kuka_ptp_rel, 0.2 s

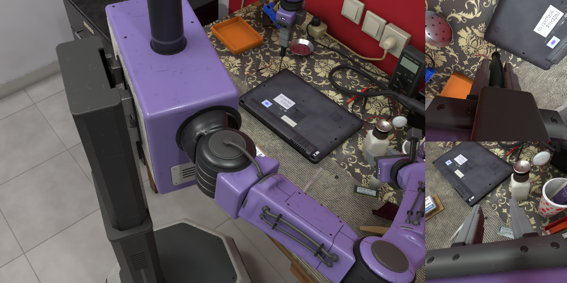R joints 86 66 70 103 -26 -41 111, 512 -168 178, 20 79 -58, 97 -24 0, 42. L joints 102 63 62 100 68 86 138, 500 334 161, -1 0 -100, -79 -61 1, 23. Torso joints 786. Base. Camera -107 -685 1096, 21 59 -78, 94 -34 -1

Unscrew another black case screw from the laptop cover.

L: PTP_REL {A1 1.89, A2 -0.06, A3 -2.19, A4 0.76, A5 0.77, A6 -0.78, A7 -24.74}
L: GRIP(0.3)
